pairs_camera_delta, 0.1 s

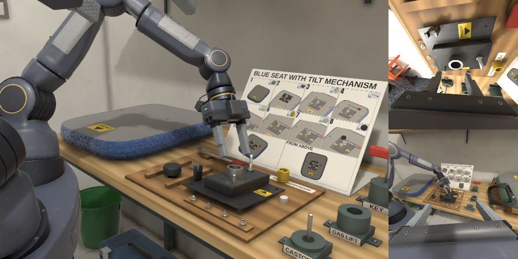R -61 -126 353, 43 17 89, 89 8 -45, 110. L 96 51 831, 20 95 -22, 84 -6 54, 56. Base. Camera 391, 0 -96 -28

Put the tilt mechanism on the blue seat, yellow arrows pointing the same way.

R: position x=+0 y=+0 z=+0 | L: position x=+0 y=+25 z=+8 rotation rx=+0.0 ry=+0.0 rz=+0.1
